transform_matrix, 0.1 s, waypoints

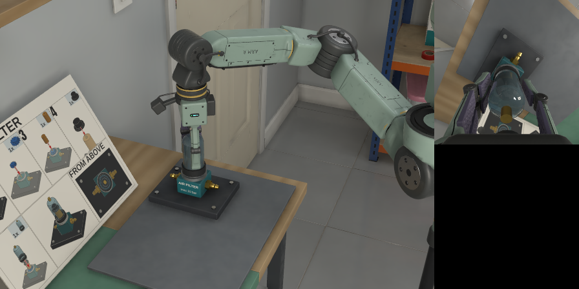R 688 -169 122, 0 0 -100, -10 100 0, 56. Base. Camera 697 993 890, -4 -84 -54, -100 6 -1
matrix: -0.995 -0.099 0.001 0.688 -0.099 0.995 -0.003 -0.169 -0.001 -0.003 -1.000 0.122; gripper: 0.056
base: 0.000 0.000 0.000

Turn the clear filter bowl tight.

matrix: -0.718 -0.696 0.001 0.689 -0.696 0.718 0.000 -0.169 -0.001 -0.001 -1.000 0.122
base: 0.000 0.000 -0.001
